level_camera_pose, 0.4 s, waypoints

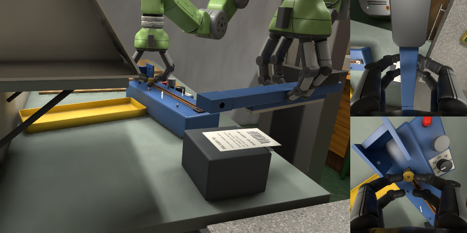R -58 214 847, 0 100 -3, 100 0 1, 18, tips 18 -17 131, 18 17 130, -18 15 130, -18 -15 130. L 202 132 517, 0 100 0, 52 0 -86, 29, tips 19 22 146, 18 -23 146, -18 -23 146, -18 22 146. Base. Camera 292, 2 35 94, 100 -5 0
R486554462500600497600500501018t500500500i500500500m500500500r500500500 L551533379500600500552500414029t500500500i500500500m500500500r500500500 B500500500

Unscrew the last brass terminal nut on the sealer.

R489554464502600498559500580001t500503499i500496499m500497499r500503499 L551533379500600500552500414014t500467483i499545473m499546472r499454471
